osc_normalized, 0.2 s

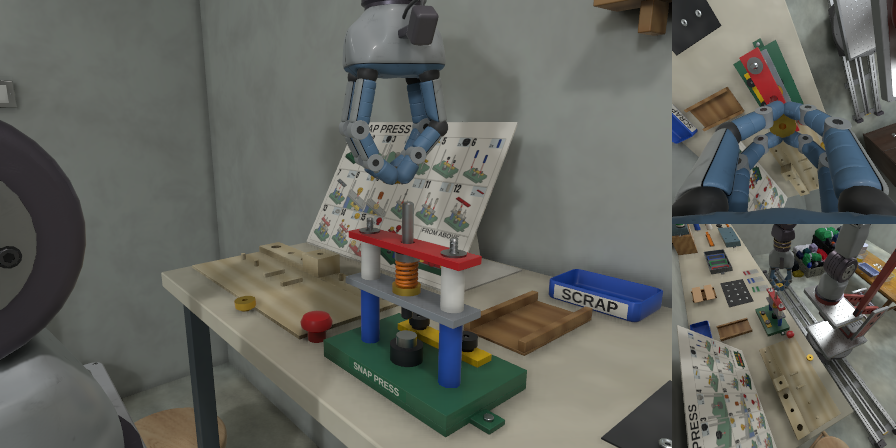R 652 38 1050, -1 1 -100, -91 41 1, 0, tips 20 -6 144, 18 6 145, -18 5 144, -18 -8 145. Camera 325 -316 1104, 57 79 -22, 81 -59 -2

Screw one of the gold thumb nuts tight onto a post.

[0.036, -0.227, 0.014, -0.006, -0.009, 0.090, 1.00, 0.000, 0.000, 0.000, 0.000, 0.000, 0.000, 0.000, 0.000, 0.000, 0.000, 0.000, 0.000]
